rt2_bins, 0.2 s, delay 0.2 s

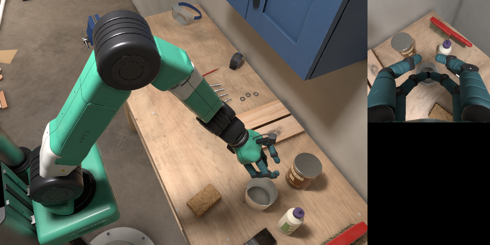R 591 -167 245, 54 -43 -72, -63 -78 0, 24, tips 18 -20 146, 18 20 146, -18 9 143, -18 -10 143. Camera 204 -412 988, 25 53 -81, 91 -42 1

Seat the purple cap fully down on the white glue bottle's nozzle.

0 142 95 126 128 127 119 207 128 128 128 128 128 128 128 128 128 128 128 128
